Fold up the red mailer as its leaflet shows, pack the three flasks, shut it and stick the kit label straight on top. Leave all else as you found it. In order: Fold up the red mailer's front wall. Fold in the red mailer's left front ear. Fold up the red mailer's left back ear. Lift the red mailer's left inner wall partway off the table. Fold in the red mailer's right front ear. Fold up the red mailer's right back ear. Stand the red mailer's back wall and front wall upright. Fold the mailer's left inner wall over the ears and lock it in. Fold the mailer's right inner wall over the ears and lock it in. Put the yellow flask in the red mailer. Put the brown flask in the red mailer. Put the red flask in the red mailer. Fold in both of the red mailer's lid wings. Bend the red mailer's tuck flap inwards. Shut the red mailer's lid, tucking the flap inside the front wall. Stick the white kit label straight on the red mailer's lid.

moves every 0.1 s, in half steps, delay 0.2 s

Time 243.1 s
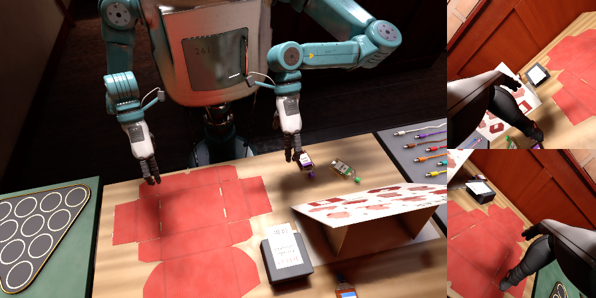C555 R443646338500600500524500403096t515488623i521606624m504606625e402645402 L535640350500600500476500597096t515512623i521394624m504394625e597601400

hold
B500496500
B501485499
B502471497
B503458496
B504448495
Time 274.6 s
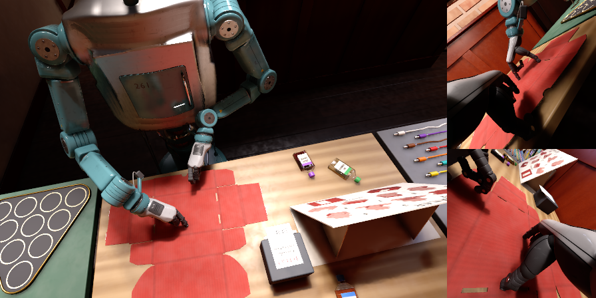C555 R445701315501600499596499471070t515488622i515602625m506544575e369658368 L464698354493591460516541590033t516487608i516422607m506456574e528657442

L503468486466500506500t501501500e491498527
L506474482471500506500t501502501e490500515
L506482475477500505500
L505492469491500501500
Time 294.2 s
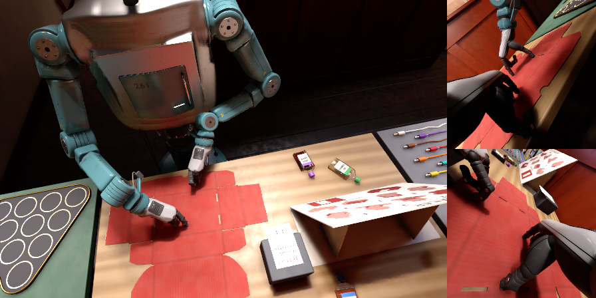C555 R445701315501600498596499472070t515488622i516601625m506544575e369658368 L465703355495597477520524595031t516485607i516422607m506456574e531658433

L505498490488500503500t497497499
L505496490488500503500
L503494489488500500500
L503492489489500502500
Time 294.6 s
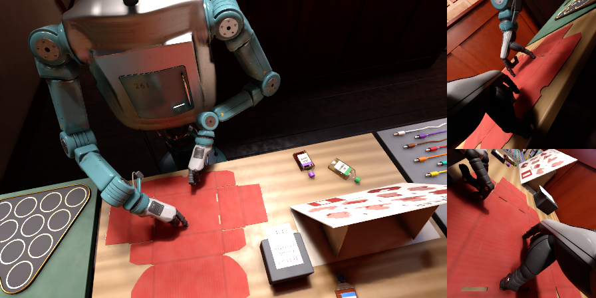C555 R445701315501600499596499472069t515488622i515601625m506544575e369658368 L465703355493596472520529594031t516485607i516422607m506456574e531657436

L503490489489500502500
L503490489489500502500
L503492489
Ri503489502 L500496488496500500500t499496498
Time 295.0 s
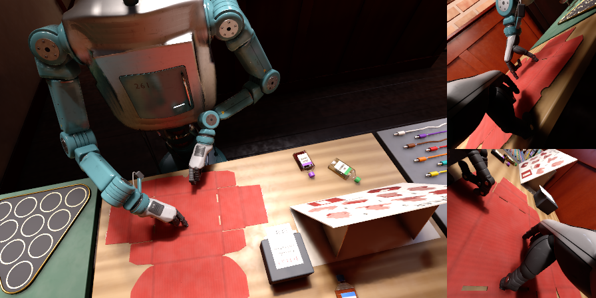C555 R445701315501600498596499472069t516489622i515601625m506544575e369658368 L465701354493594466519535592031t515485608i516422607m506456574e531657438

hold
hold
L502498487
hold
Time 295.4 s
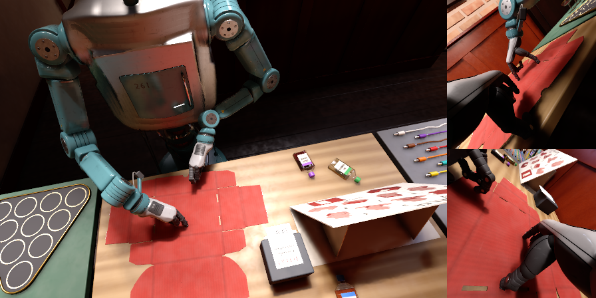C555 R445701315501600498596499471069t516489622i515601625m506544575e369658368 L465701354492593464519537591031t515485608i516422607m506456574e531657439

Ri504489503
Lt500496497
Lt500495497
hold
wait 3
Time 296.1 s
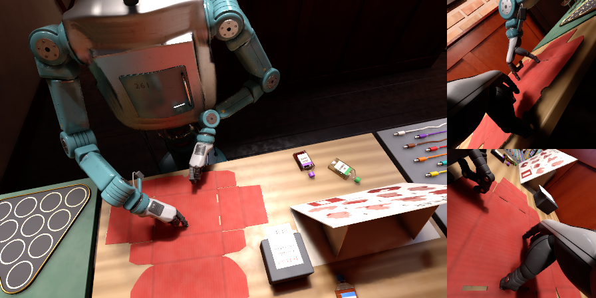C555 R445701314501600498596499471069t516489622i515601625m506544575e369658368 L465701355492593464519537591030t516484607i516422607m506456574e531657439

hold
hold
hold
hold
Lt500497498
hold
hold
Lt499497498
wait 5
Lt499498498
hold
hold
L502492487492502502500
L504486488486502504500
L506482487483502503500
L504480488480500502500
L503478486479500504500
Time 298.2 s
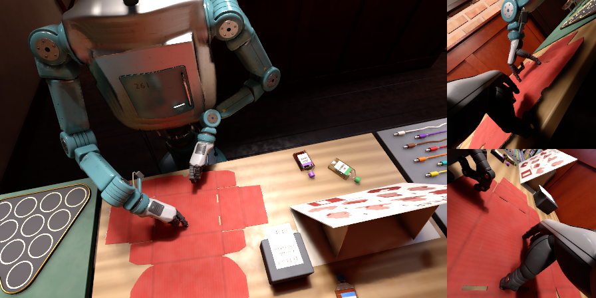C555 R445701314501600498596499471069t516489622i515601625m506544575e369658368 L466699354490590458520544588031t516485607i516422607m506456574e532656442

L502480487480500505500
L501484495481500504500t500501500e494498518
L501482497481500504500t501503501
L503482493481500504500
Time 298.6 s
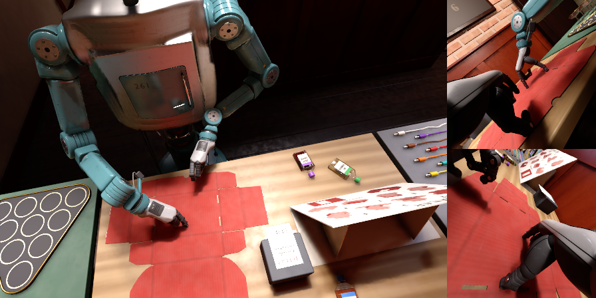C555 R445701314501600499596499471069t517489622i516601625m506544575e369658368 L466695352488584446518555582027t515481606i516422607m506456574e530655446

L503484493483500503500
L502492496489500502500
L501498497
hold
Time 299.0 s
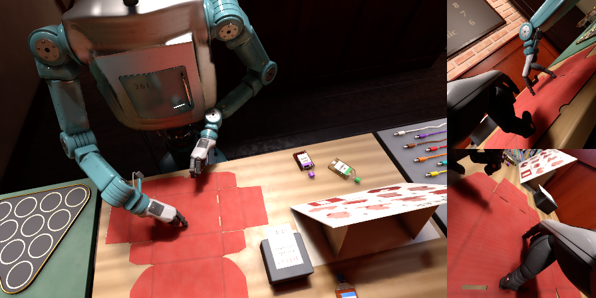C555 R445701314501600499596499471069t517489622i516601625m506544575e369658368 L467691351486576436517565574030t516484607i516422607m506456574e529655449

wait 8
Ri503489502
hold
hold
hold
hold
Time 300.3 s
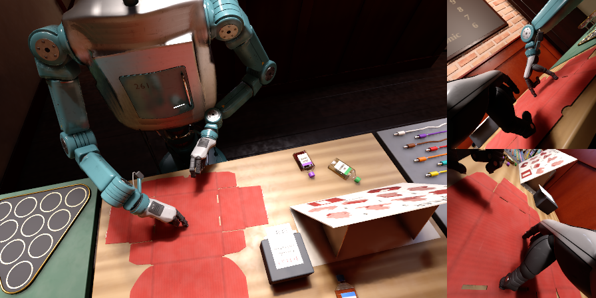C555 R445701314501600499596499471069t516489622i516601625m506544575e369658368 L466691351486575436517566573030t516484607i516422607m506456574e529655449

hold
hold
Ri502489503
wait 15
Ri502490502
hold
hold
R492534510
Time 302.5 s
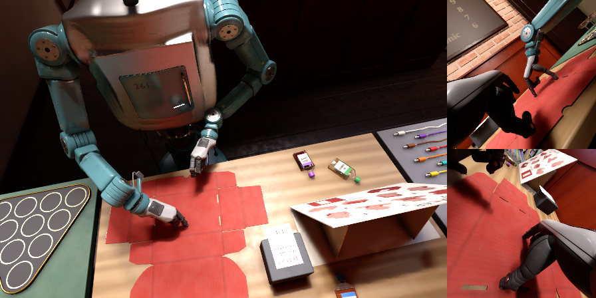C555 R445701315501600499596499472069t516489622i515601625m506544575e369658368 L466691351486575436517566573030t516484607i516422607m506456574e529655449

hold
Ri502489502
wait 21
R492532517
R491530527
R489528547
R486528565i503489503
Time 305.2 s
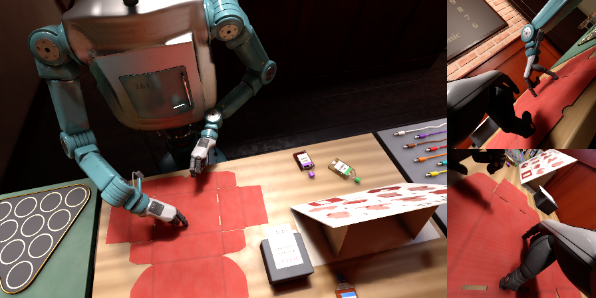C555 R445701316501600498596499472068t514490622i515601625m506544575e369659369 L467691351486575436517566573030t516484607i516422607m506456574e529655449

R487530571
R488530568t506501500
R491530550
R493528527
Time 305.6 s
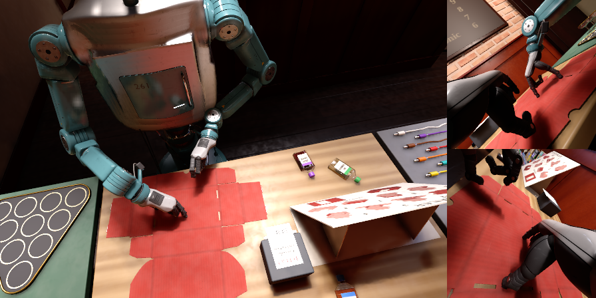C555 R444701327501600498596499472065t513492622i515599625m506544575e364661376 L467691351486575436517566573030t516484607i516422607m506456574e529655449

R496516509
R502500503i504491502
R507486496
R509476492t498498501
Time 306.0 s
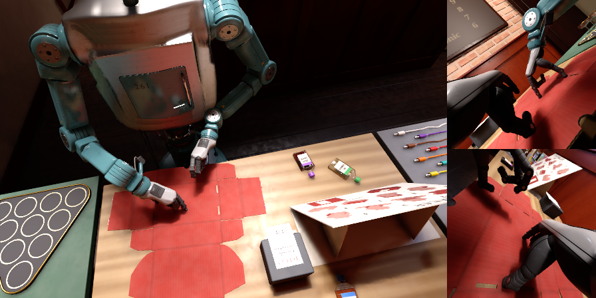C555 R444701329501600499596499472065t517491622i515599626m506544575e364661377 L466691351486575436517566573030t516484607i516422607m506456574e529655449

R506480491t496496501i499504499
R502492496i497512497
Ri497513497
Ri498509498
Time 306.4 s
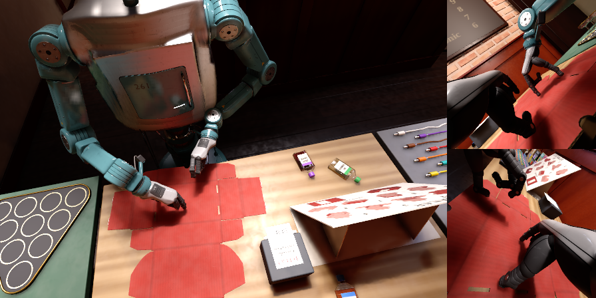C555 R445697327500600500596500472067t516488623i517596626m506544575e365661374 L467691351486575436517566573030t516484607i516422607m506456574e529655449

Ri499504499
hold
B497505494
B491516481
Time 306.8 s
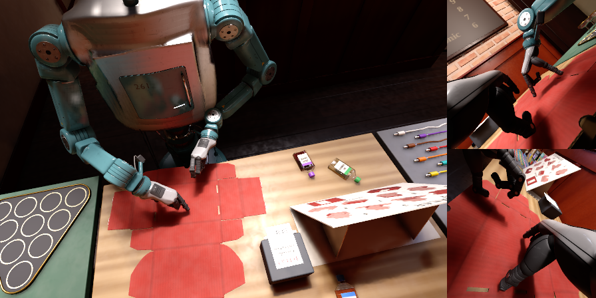C555 R445697327499600500596501472072t515488623i515605624m506544575e365661374 L467691351486575436517566573030t516484607i516422607m506456574e529655449

B486528467
B483533461
B485529466
B491516481
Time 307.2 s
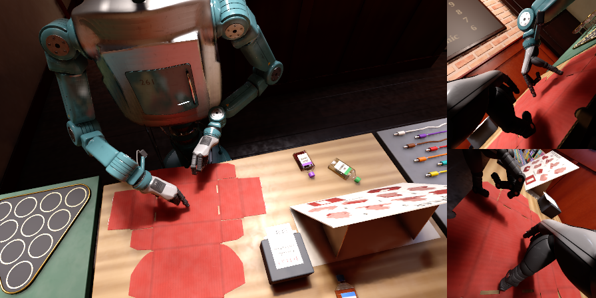C555 R445697334499600500593501464072t515488623i515605624m506544575e370661388 L469691356481575437523566572030t516484607i516422607m506456574e539655448

hold
hold
hold
hold
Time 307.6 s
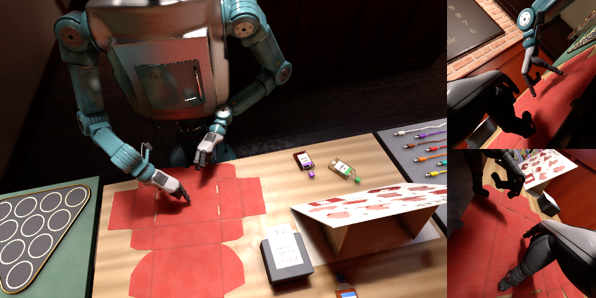C555 R445697337500600500592500461072t515488623i515605624m506544575e372661393 L469691357478575438525566571030t516484607i516422607m506456574e543655448

hold
hold
R501502471 L479506512510494497500
R504504444 L458514523522488494500
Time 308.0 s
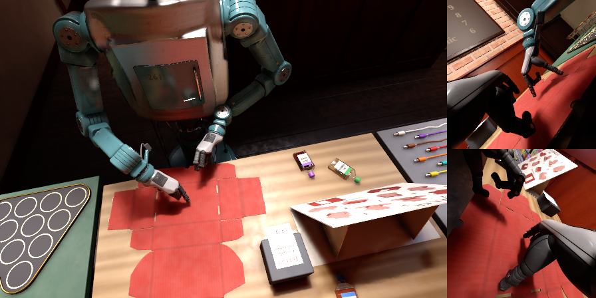C555 R445697336499600500592501461072t515488623i515605624m506544575e372661393 L469691358479576438525565571030t516484607i516422607m506456574e543655448

R502512438499498498500 L451520527528488492500
R501520448 L457524526528490492500
R500522469 L466532521526494493500
R501522490 L476538515524500493500
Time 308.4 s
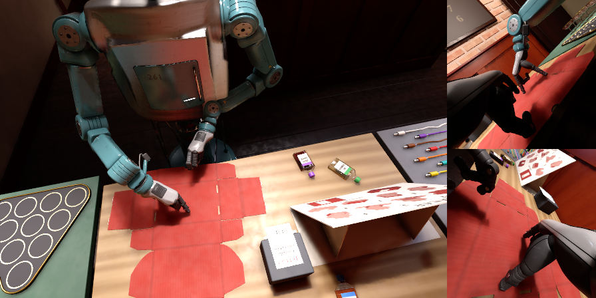C555 R446700324500600500592500462072t515488623i515605624m506544575e375658385 L460696364488587453522549585030t516484607i516422607m506456574e533659449

R500526500 L488526507514502496500
R499528503 L497510502
R497530502
Rt500504501i500502499
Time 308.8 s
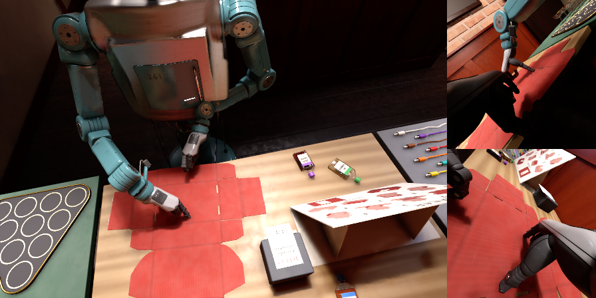C555 R447701324501600499592499462074t515485622i515604624m506544575e376658384 L458700366490591460523541588030t516484607i516422607m506456574e529661448

Rt500505502
Rt500506502
Ri501504499
Rt500508503
L501508497
Rt499509503i500504499 L499524494
L498532492e495504491
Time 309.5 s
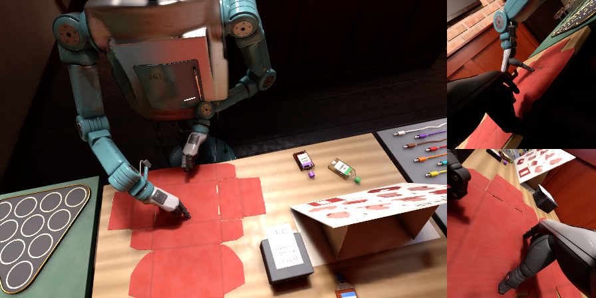C555 R447701323501600499592499461074t516485622i516605624m506544575e376658384 L458701366490591460523541588030t516484607i516422607m506456574e529661448

Rt499509503i500504499 L498526492
L500516488
Rt499509503 L501506483
Rt499510503 L502498485
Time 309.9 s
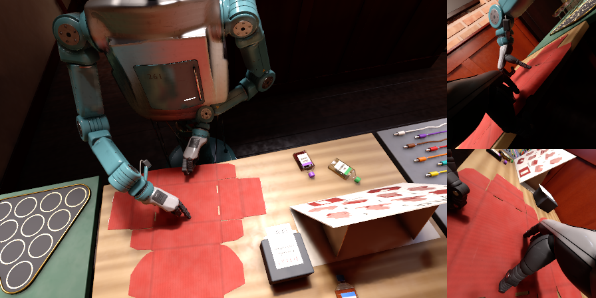C555 R446701323501600499592499461074t516486622i515606624m506544575e377658384 L457706365490591460523541588030t516484607i516422607m506456574e528661446

L501488490
L501482495
Rt498511503 L502478492498500501500
L506474487494498501500
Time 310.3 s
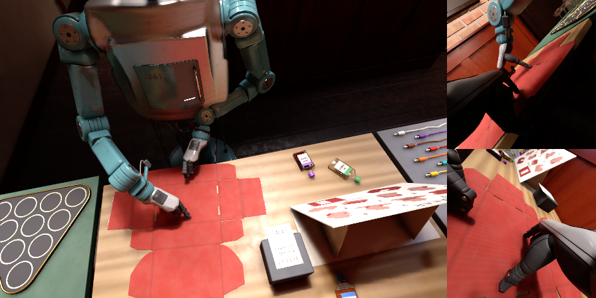C555 R446701323500600499592499461074t516486622i515606624m506544575e377658384 L458704362490591460523541588031t516485607i516422607m506456574e528662445

L510472482489500502500t499500500
Rt498511503 L515468479488500503500
Rt498511503 L520464476486500504500
Ri502501500 L523464472486500504500t498498499
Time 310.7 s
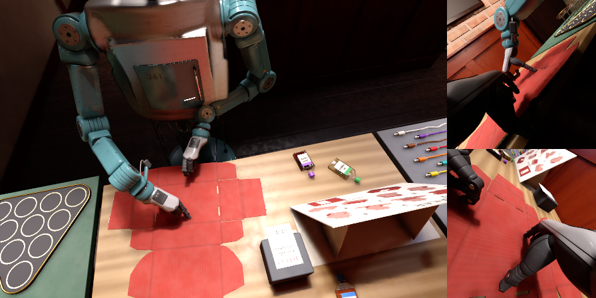C555 R446701323500600499592500461074t516487623i514607623m506544575e377658384 L459699360489589455523546586032t517486608i516422607m506456574e530661445

Ri503500500 L525466471486500504500t498497499e523494488
L524468469488502503500
Rt497509502i504497502 L521474466492506502500t497497498
Rt496508502 L519478463497510502500
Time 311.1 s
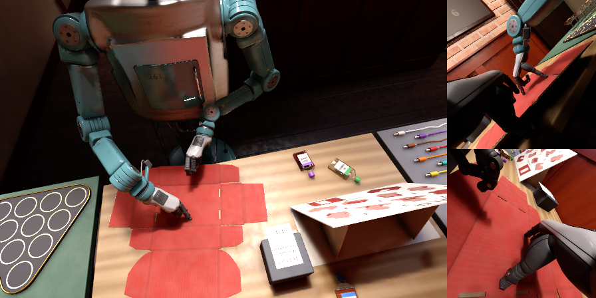C555 R447701323499600500592501460073t516489624i514609622m506544575e377658384 L463692355486583447521555581032t517486608i516422607m506456574e535660444

Ri503495502 L517482462502512499500
L512492455509516495500t497498499
Rt496507501i503494502 L506500445516520492500t497499499
Rt496506501i502494503 L501510441524522490500
